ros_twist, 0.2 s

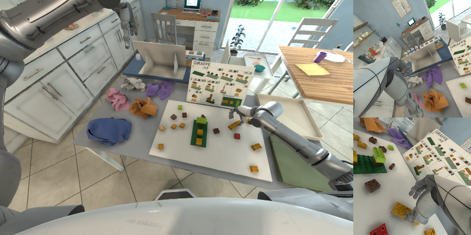R 561 -410 72, 0 0 -100, 93 37 0, 46, tips 13 19 134, 26 82 135, 7 82 135, -11 43 71. L 688 139 515, 0 0 -100, -100 0 0, 104, tips 9 10 133, 25 -112 135, 6 -113 135, -11 -113 131. Base. Camera 129 -7 724, 59 -4 -80, -6 -100 0

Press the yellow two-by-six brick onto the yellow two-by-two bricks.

right_twist: {linear: {x: -0.009, y: -0.066, z: -0.058}, angular: {x: -0.01, y: 0.02, z: 0.21}}
right_gripper: {position: 0.046}
right_thumb: {thumb_x: 0.000, thumb_y: 0.000, thumb_z: 0.000}
right_index: {index_x: 0.000, index_y: 0.000, index_z: 0.000}
right_middle: {middle_x: 0.000, middle_y: 0.000, middle_z: 0.000}
right_ring: {ring_x: 0.000, ring_y: 0.000, ring_z: 0.000}
left_twist: {linear: {x: 0.000, y: 0.000, z: 0.000}, angular: {x: 0.00, y: 0.00, z: 0.00}}
left_gripper: {position: 0.104}
left_thumb: {thumb_x: 0.000, thumb_y: 0.000, thumb_z: 0.000}
left_index: {index_x: 0.000, index_y: 0.000, index_z: 0.000}
left_middle: {middle_x: 0.000, middle_y: 0.000, middle_z: 0.000}
left_ring: {ring_x: 0.000, ring_y: 0.000, ring_z: 0.000}
cmd_vel: {linear: {x: 0.000, y: 0.000}, angular: {z: 0.00}}
